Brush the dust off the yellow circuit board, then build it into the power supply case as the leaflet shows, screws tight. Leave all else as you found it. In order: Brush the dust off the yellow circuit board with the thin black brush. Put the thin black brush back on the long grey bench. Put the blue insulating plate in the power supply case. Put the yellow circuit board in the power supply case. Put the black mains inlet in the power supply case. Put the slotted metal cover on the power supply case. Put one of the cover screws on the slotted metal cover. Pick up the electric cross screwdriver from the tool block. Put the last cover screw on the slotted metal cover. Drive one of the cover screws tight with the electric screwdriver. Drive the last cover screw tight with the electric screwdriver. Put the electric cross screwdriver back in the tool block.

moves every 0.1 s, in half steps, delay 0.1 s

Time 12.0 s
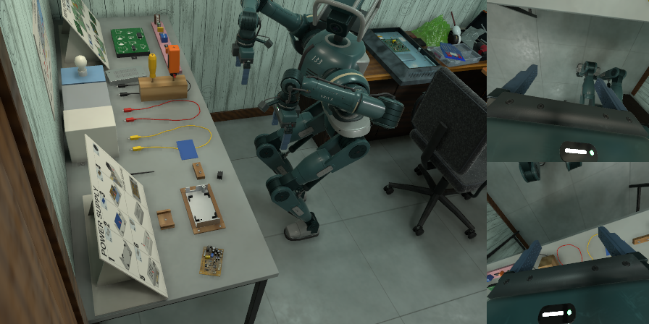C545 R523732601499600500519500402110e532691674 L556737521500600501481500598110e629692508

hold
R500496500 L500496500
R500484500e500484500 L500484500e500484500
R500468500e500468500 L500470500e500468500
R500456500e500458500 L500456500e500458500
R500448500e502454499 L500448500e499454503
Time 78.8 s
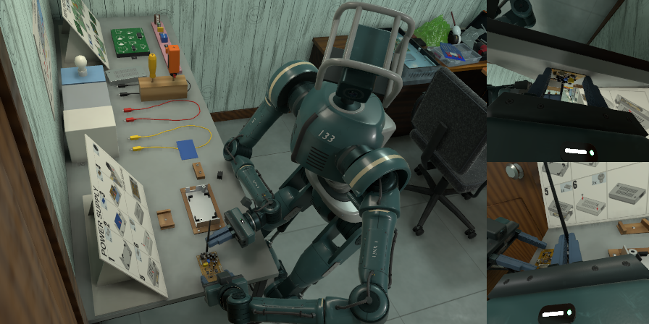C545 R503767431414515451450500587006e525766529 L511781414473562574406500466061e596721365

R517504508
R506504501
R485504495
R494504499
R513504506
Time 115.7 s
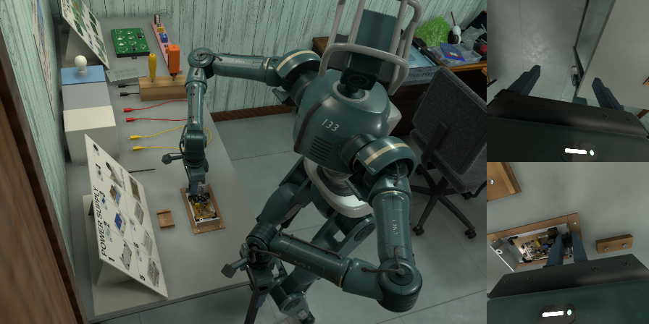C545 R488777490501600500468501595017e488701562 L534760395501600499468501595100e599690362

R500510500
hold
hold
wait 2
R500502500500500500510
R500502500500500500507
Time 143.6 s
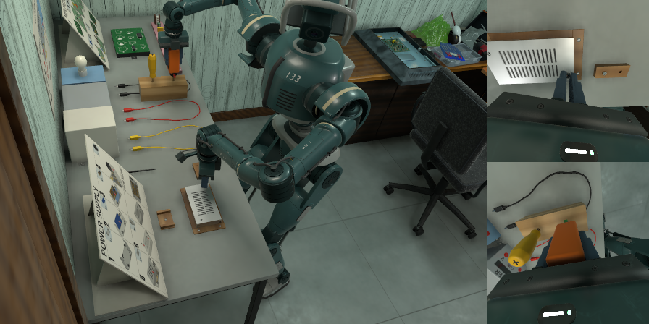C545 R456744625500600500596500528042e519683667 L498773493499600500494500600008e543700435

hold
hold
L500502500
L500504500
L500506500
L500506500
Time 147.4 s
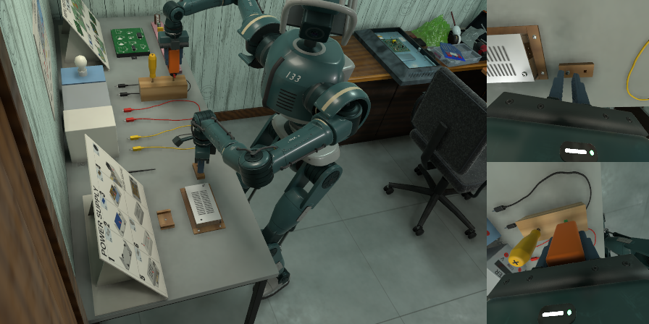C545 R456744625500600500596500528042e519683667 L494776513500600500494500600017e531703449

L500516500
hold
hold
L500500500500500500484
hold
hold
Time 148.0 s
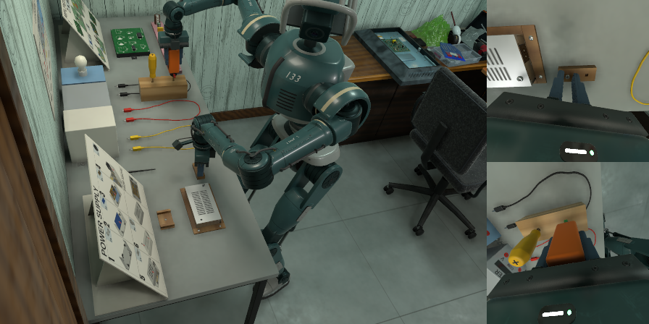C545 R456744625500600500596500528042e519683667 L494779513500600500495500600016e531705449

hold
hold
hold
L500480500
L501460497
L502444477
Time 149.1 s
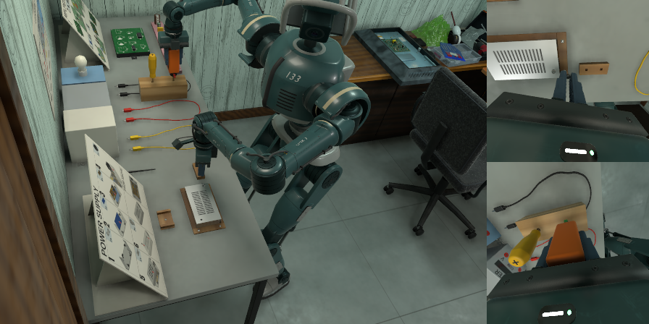C545 R456744625500600500596500528042e519683667 L495767498500600500495500600008e539697438

L510500398
L510500398
L508500399
L508502404
L505506425e537490480
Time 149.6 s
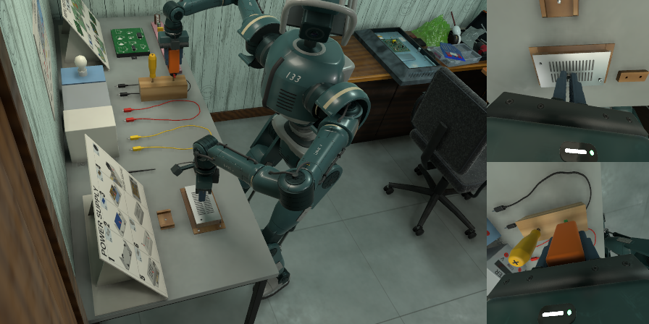C545 R456744625500600500596500528042e519683667 L497767471500600500495500600008e555696425

L505510449e526496488
L502508474e511500495
hold
L499500498
hold
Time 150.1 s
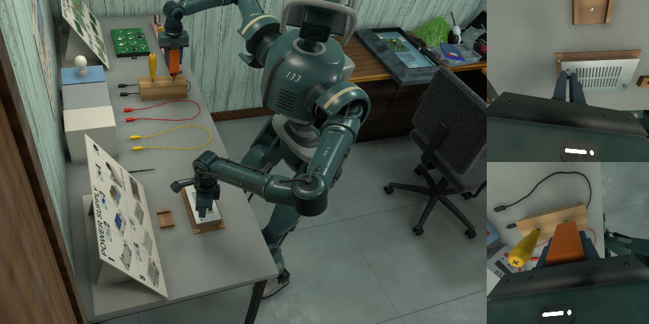C545 R456744625500600500596500528042e519683667 L498769459500600500495500600008e562695422

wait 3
L500502500
L500508500
L500512500
L500512500
L500512500
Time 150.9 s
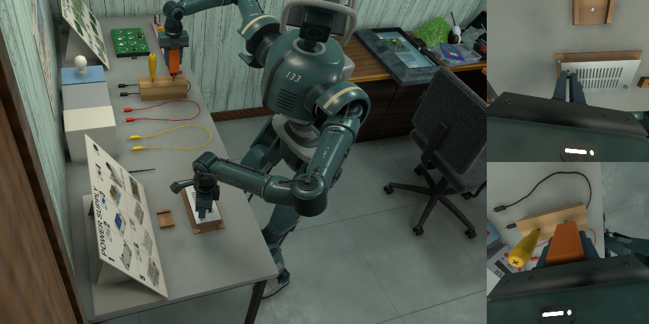C545 R456744625500600500596500528042e519683667 L498770459500600500495500600008e561695422

L500512500
L500512500
L502510499
L502506499
L500504500
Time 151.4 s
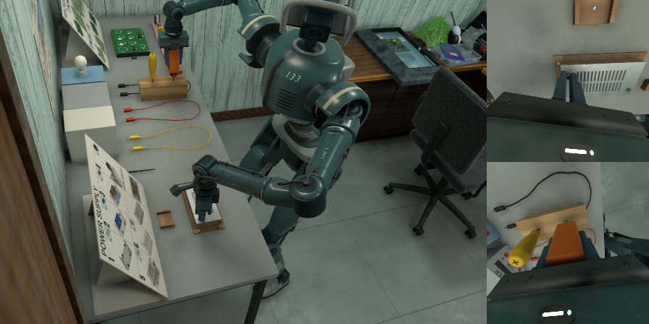C545 R456744625500600500596500528042e519683667 L498773459500600500495500600008e561697423

hold
L498500501
hold
L497500499
L499502498
L500504500
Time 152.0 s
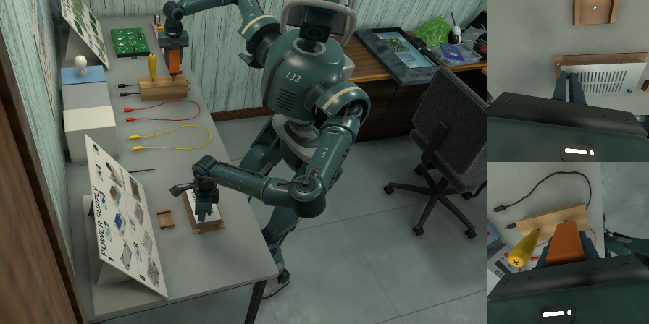C545 R456744625500600500596500528042e519683667 L498773459500600500495500600008e561697423

L500506500
L500506500
L500506500
hold
hold
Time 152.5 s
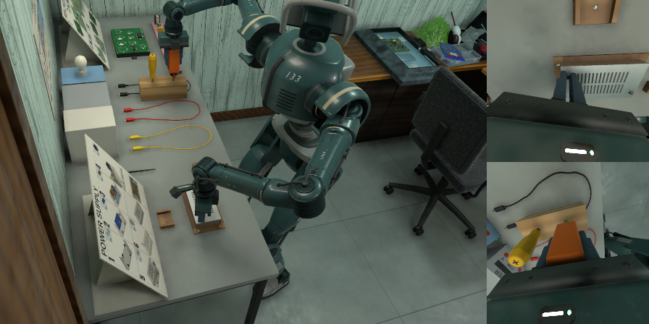C545 R456744625500600499596501528042e519683667 L498775459500600500495500600008e561698423

L500500500
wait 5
L500500500500500500510
hold
hold
hold
R500490500 L500490500
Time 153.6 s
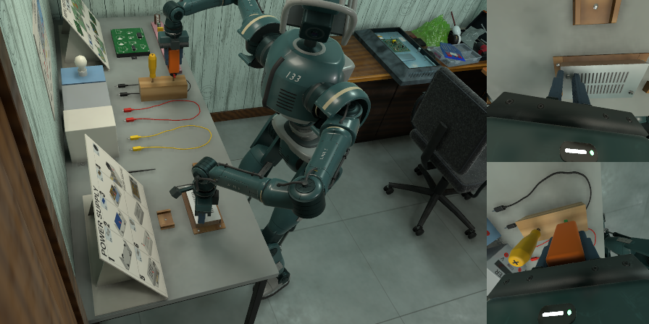C545 R456744625500600500596500528042e519683667 L498775459500600500495500600018e561698423

R500468500 L500470500
R500444500 L510456486
R500430500 L532460457
R501424497 L550470431
R501418494 L563480418
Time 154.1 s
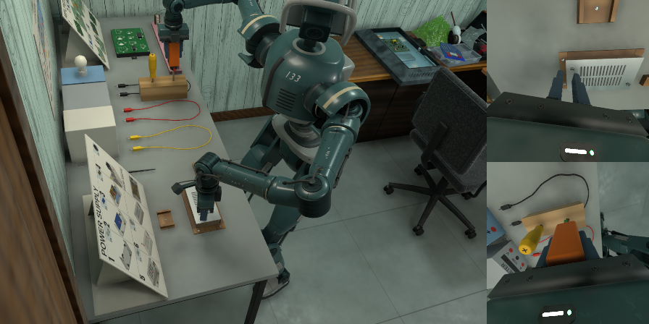C545 R456735625500600499596500528042e519683667 L500767455500600500495500600018e566694421

R506430477 L567484416
R518456440e464510493 L567486416e588484485
R529482406500496500500e451512487 L560486420e577484493
R532496393500488500500 L549490432
R533504394500480500500 L536494453
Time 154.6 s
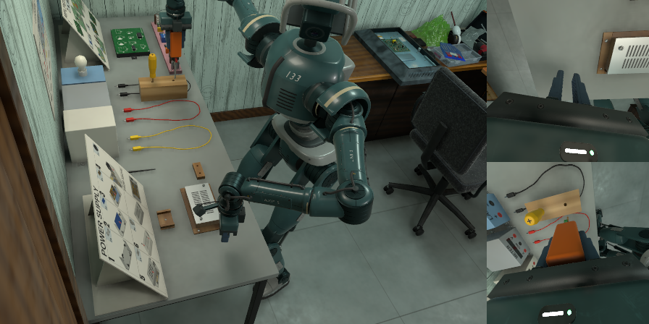C545 R460721614499600499596501529042e512684665 L517763433500600500495500600018e589691416

R533508394500474500500 L516496477
R533508394499468498500
R533508394499466498500
R532508395500466500500
R532508395500466500500
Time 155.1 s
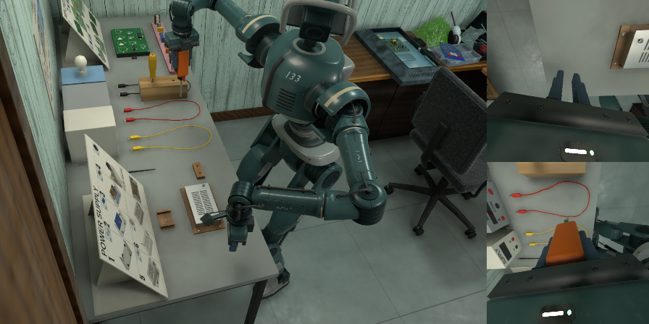C545 R469722586500600500586500551042e490687655 L521762427500600500495500600018e595690415

R532506393497466499500e406512404
R532506393497466499500e415508396
R533506394500466500500e423506386
R533506394500466500500e434504381
R533508394497466499500e449490383
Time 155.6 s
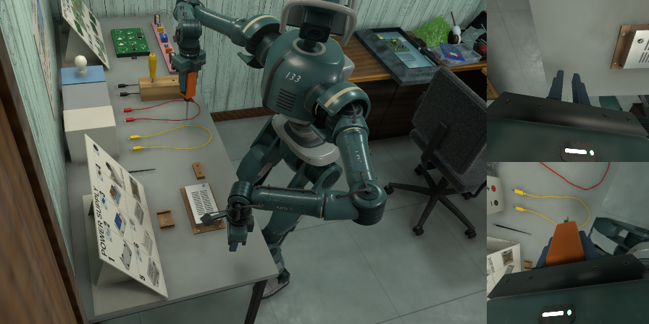C545 R477725558500600500566500575042e466690629 L521762427500600500495500600018e594690415

R533508394497466499500e461488382
R533506394498466501500e470494378
R533506394498466501500e482498378
R533506394498466501500e492490386
R532506395498466501500e502474391
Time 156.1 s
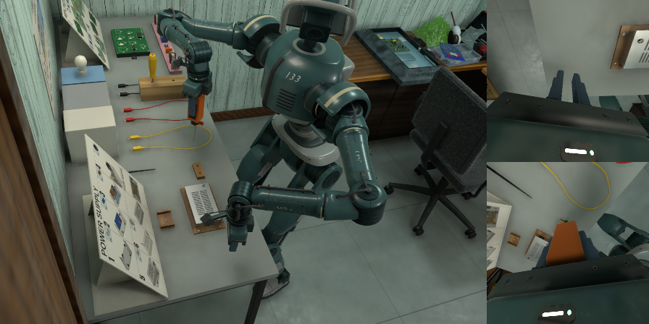C545 R486727530499600500539500592042e456689596 L521762427500600500495500600018e594691415

R532506395500466500500e511478392
R531506394499466498500e519490394
R530506396497466499500
R528506408498470501500
R522504431498476501500
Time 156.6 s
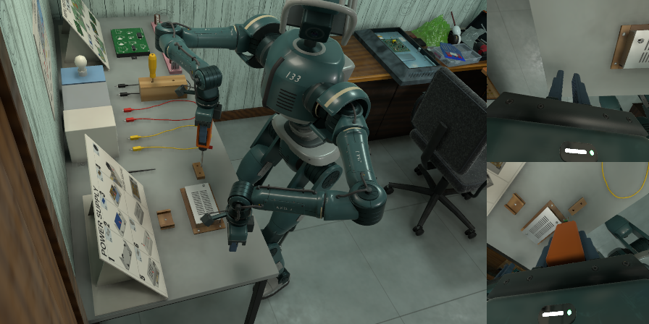C545 R495729502500600500509500600042e460685567 L521762427500600500495500600018e594690415

R510500465
hold
hold
hold
hold
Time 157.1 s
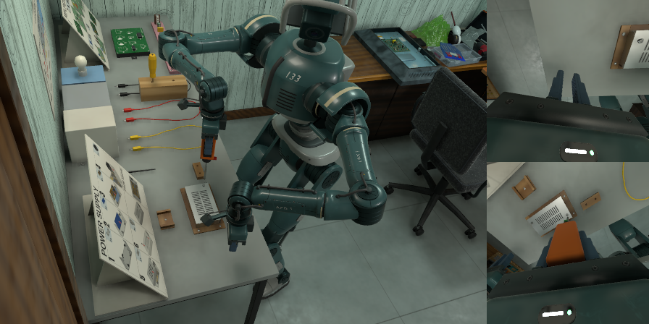C545 R498730493499600499498501600042e463685559 L521762427500600500495500600018e594690415

hold
hold
R496514498501500497500
R492528496
R495528496
R499520498
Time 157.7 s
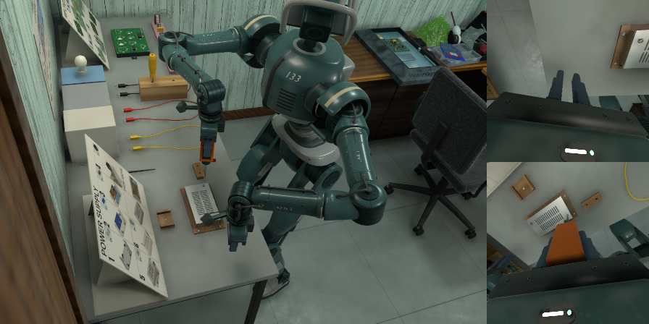C545 R497733492500600499498501600042e463687559 L521762427500600500495500600018e594690415

hold
hold
hold
hold
R500500500
R500504500
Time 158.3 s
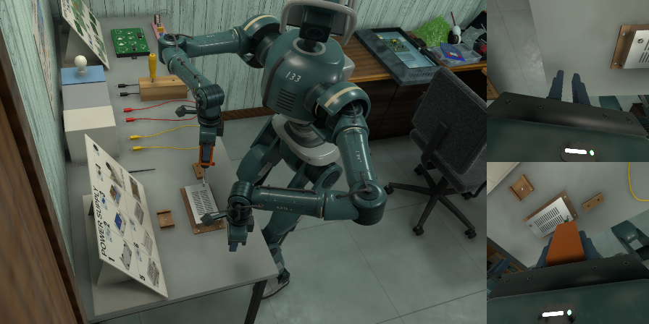C545 R497736492500600499498501600042e463689559 L521762427500600500495500600018e594690415

R501510502
R500512500
R500514500
hold
hold
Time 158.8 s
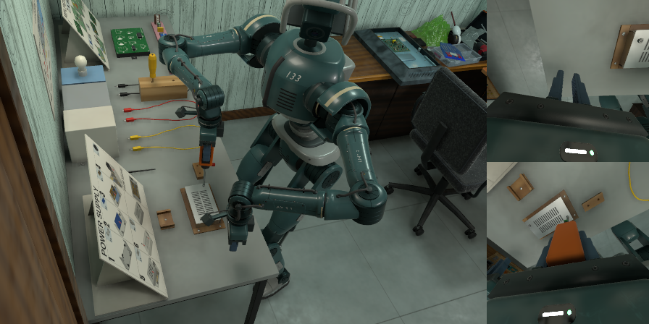C545 R497737492500600499498501600042e463689559 L522762427500600500495500600018e594690415

hold
hold
hold
hold
hold
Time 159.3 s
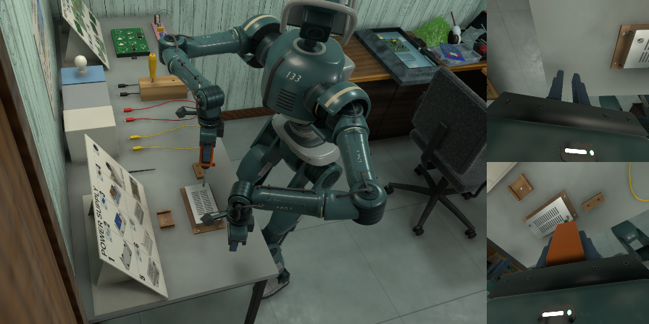C545 R497737492500600499498501600042e463689559 L522762427500600500495500600018e594691415

R498514501
hold
hold
hold
R499512498500500500500
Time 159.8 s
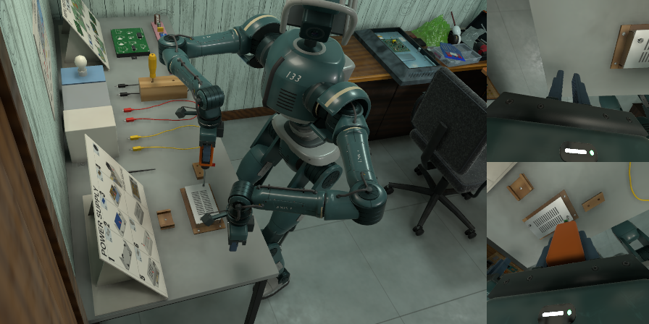C545 R497737492501600499498501600042e463690559 L522762427500600500495500600018e594690415

hold
R500514500
hold
hold
hold
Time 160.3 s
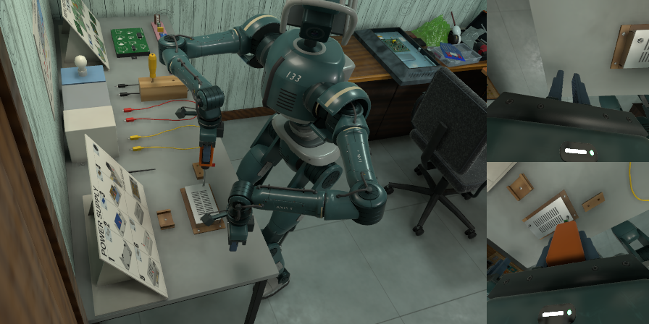C545 R497737492501600499498501600042e463690559 L522762427500600500495500600018e594690415

hold
hold
R498514501
hold
hold
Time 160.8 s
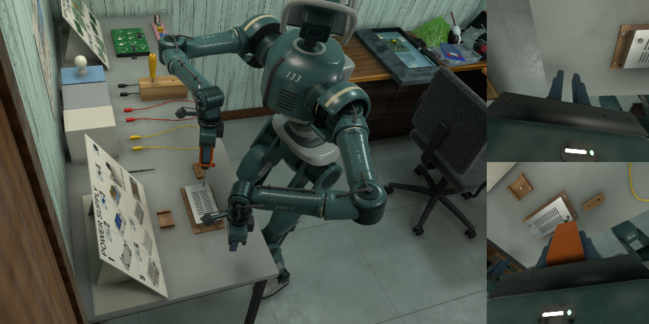C545 R497737492501600499498501600042e463690559 L522762427500600500495500600018e594690415

hold
R500512500
hold
hold
hold
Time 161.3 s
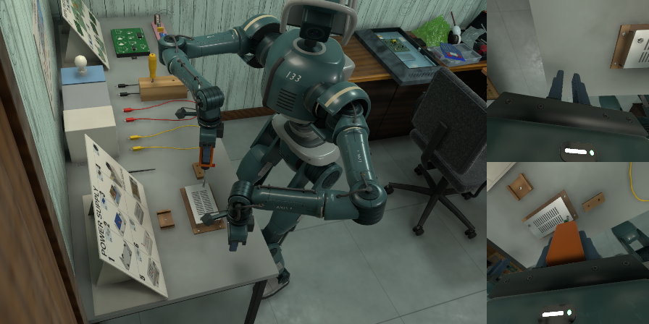C545 R497738492501600499498501600042e463690559 L522762427500600500495500600018e594690415

hold
R499514498
hold
R500512500
hold
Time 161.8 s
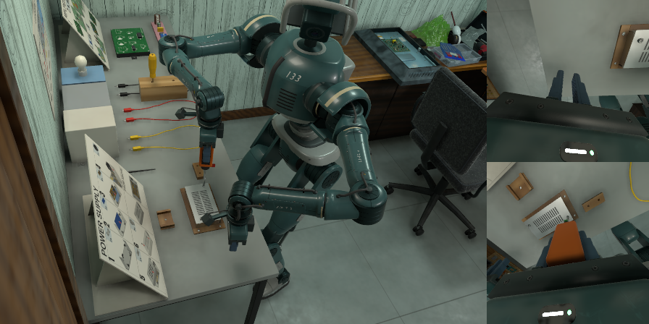C545 R497738492501600500497500600042e463690559 L522762427500600500495500600018e594690415

hold
hold
R497514499
hold
hold
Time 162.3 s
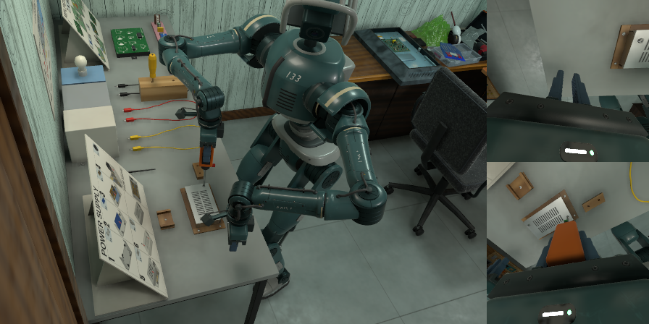C545 R497738492501600500497501600042e463690559 L522762427500600500495500600018e594691415

hold
hold
hold
R497512499
R497510499
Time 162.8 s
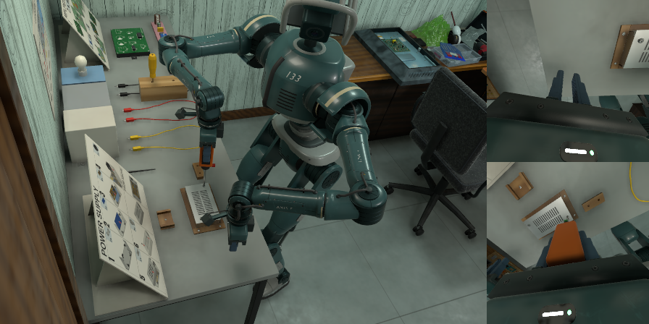C545 R497738492501600500497501600042e463690559 L522762427500600500495500600018e594690415

hold
hold
R499512498
hold
hold
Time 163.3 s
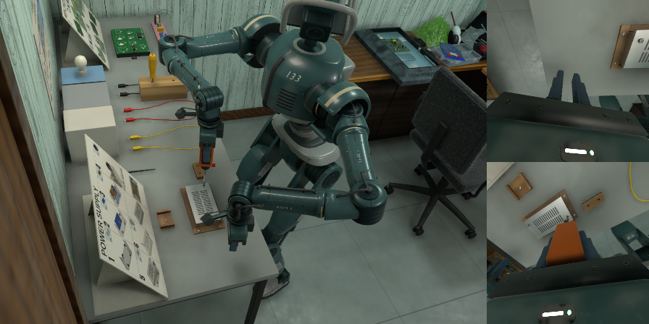C545 R497738492501600500497500600042e463690559 L522762427500600500495500600018e594690415

hold
hold
hold
R497510499
hold
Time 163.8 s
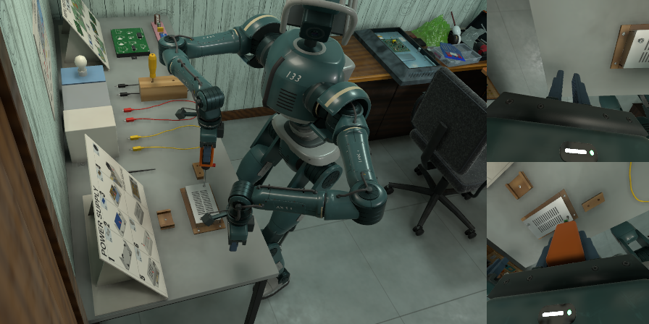C545 R497738492501600500497500600042e463690559 L522762427500600500495500600018e594690415

hold
hold
R496512498
hold
hold
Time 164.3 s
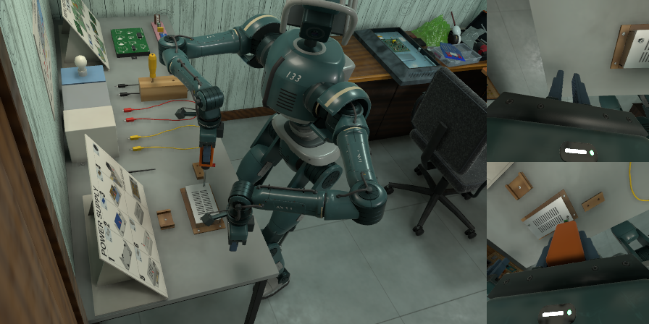C545 R497738492501600500497500600042e463690559 L522762427500600500495500600018e594690415

R499510498
hold
hold
hold
hold
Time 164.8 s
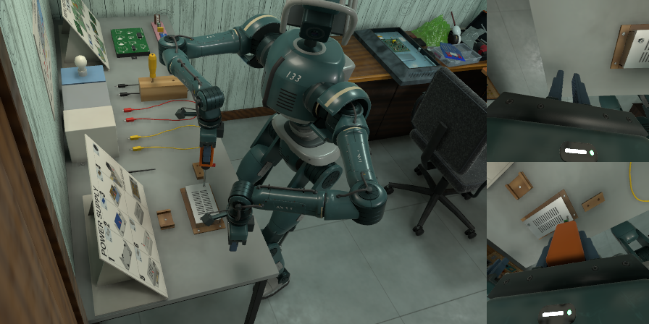C545 R497738492501600500497500600042e463690559 L522762427500600500495500600018e594690415

hold
hold
R497512499
hold
hold
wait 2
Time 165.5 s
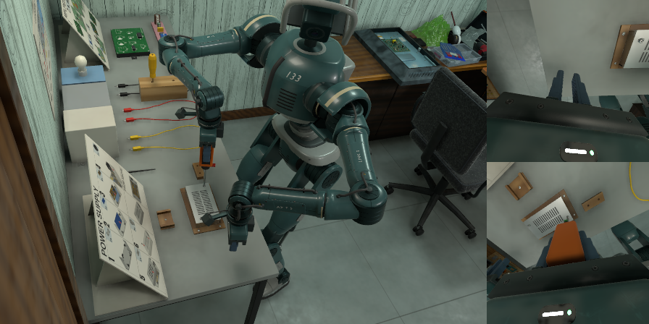C545 R497738492501600500498500600042e463690559 L522762427500600500495500600018e594690415

hold
hold
hold
hold
hold
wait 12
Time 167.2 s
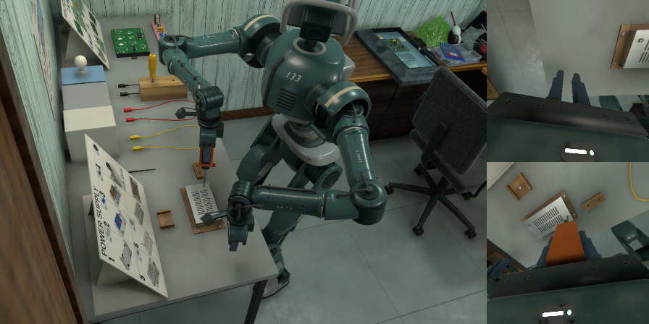C545 R497738493501600500498500600042e463690559 L522762427500600500495500600018e594690415

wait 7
R498506497498496501500
R499502498498492501500
R499502498498488501500
R499498498498488501500
R499486498
R498472494
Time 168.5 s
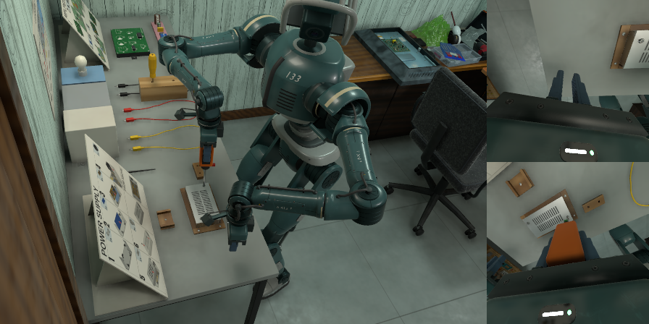C545 R497738493501600500491501600042e463690559 L521762427500600500495500600018e594691415

R501458476
R503458453500502500500
R503472424500506500500
R503490402498508501500
R503498395498508501500
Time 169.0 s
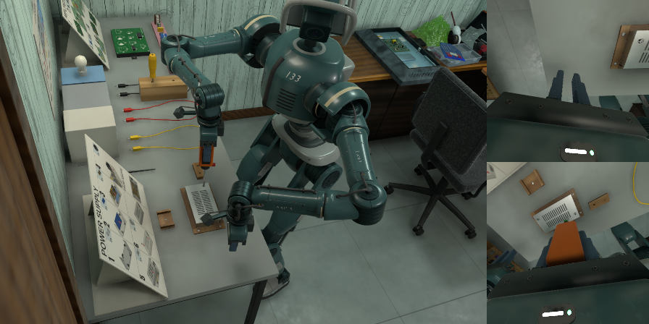C545 R497730483501600500492501600042e467686551 L521762427500600500495500600018e594690415

R502498398497506502500
R502498412497506502500
R501498432
R501498461498502501500
hold
